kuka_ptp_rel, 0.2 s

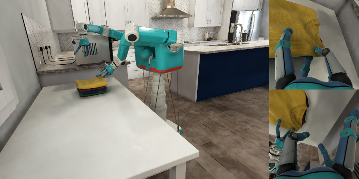R joints 108 50 -89 67 -70 95 -21, 562 -239 266, -1 -6 -100, -51 -86 5, 39, tips 0 -26 123, 95 0 109, 0 26 123, -94 0 110. L joints 112 7 -114 94 -147 55 103, 494 -125 91, 74 -36 -57, 32 -55 77, 1, tips 0 8 125, 75 0 122, 0 -6 127, -76 0 121. Torso joints 384. Base. Camera 852 1088 374, -46 -83 -32, -87 50 -6

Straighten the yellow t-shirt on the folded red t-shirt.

L: PTP_REL {A1 -0.12, A2 -0.29, A3 -0.02, A4 -0.78, A5 0.20, A6 -0.39, A7 -0.33}
L: GRIP(0.0)
